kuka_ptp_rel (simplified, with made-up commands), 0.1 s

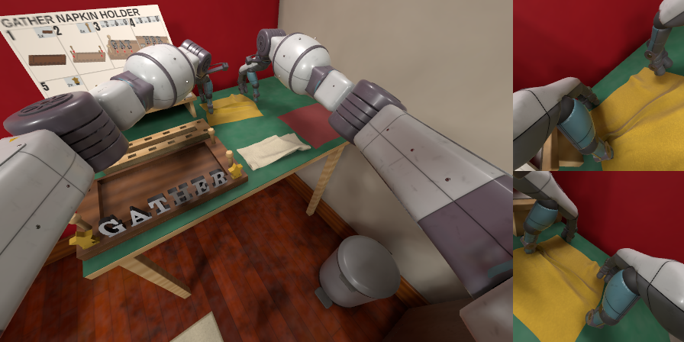R joints 114 18 -58 39 66 -61 -8, 1088 -179 52, 0 0 -100, 92 39 0, 80, tips 21 8 153, 30 108 155, 6 108 154. L joints 119 6 -81 37 54 -61 46, 1093 16 28, 1 0 -100, -99 -13 -1, 99, tips 21 2 153, 30 -118 155, 5 -118 154. Torso joints 270. Base. Camera 258 -18 457, 65 -15 -75, -23 -97 0

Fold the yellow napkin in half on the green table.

R: PTP_REL {A1 0.02, A2 -0.09, A3 0.00, A4 -0.18, A5 0.01, A6 0.03, A7 -0.09}
R: GRIP(79.8)
L: PTP_REL {A1 0.04, A2 0.01, A3 0.10, A4 -0.11, A5 0.05, A6 -0.02, A7 -0.17}
L: GRIP(99.6)
